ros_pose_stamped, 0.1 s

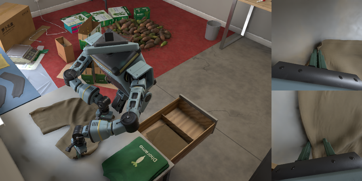R 314 179 190, 8 5 -100, 60 -80 1, 41. L 594 281 198, 16 -1 -99, -3 -100 1, 4. Base. Camera 913 1149 1558, -50 -54 -68, -75 66 2
right_pose: {position: {x: 0.3139, y: 0.1787, z: 0.1896}, orientation: {x: -0.949, y: -0.313, z: -0.044, w: 0.011}}
right_gripper: {position: 0.0413}
left_pose: {position: {x: 0.5938, y: 0.2805, z: 0.1980}, orientation: {x: 0.997, y: -0.013, z: 0.082, w: 0.005}}
left_gripper: {position: 0.0035}
base: {forward: 0.0000, left: 0.0000, turn_left: 0.000}

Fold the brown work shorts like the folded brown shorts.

right_pose: {position: {x: 0.3129, y: 0.1794, z: 0.1856}, orientation: {x: -0.949, y: -0.313, z: -0.042, w: 0.014}}
right_gripper: {position: 0.0383}
left_pose: {position: {x: 0.5938, y: 0.2813, z: 0.1980}, orientation: {x: 0.997, y: -0.012, z: 0.082, w: 0.005}}
left_gripper: {position: 0.0000}
